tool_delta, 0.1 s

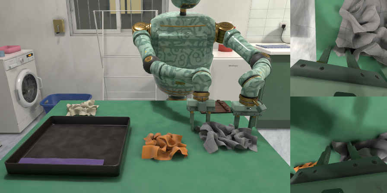R 230 464 847, -2 97 -24, 100 0 -6, 52. L 408 466 830, -1 100 0, -100 -1 6, 46. Base. Camera 479, 0 36 93, 100 1 0

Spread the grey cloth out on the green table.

R500499504501500501492 L500500503501500501494 B500500500
